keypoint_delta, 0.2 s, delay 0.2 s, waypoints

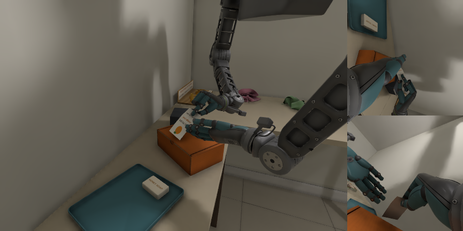R 73 259 617, -75 45 -49, -38 -89 -24, 0, tips 15 40 124, 17 50 125, 6 45 63, -10 43 56. L 129 214 537, -8 -36 93, 83 -53 -14, 30, tips 55 -104 74, 27 -144 97, 4 -153 102, -18 -145 97. Base. Camera 419, 0 40 92, 100 0 0

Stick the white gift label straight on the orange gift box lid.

R505517504502496494497497503t504512496i502488496m500500500r500500500 L495500516504498500497503501t501500499i500500500m500500500r500500500 B500500500
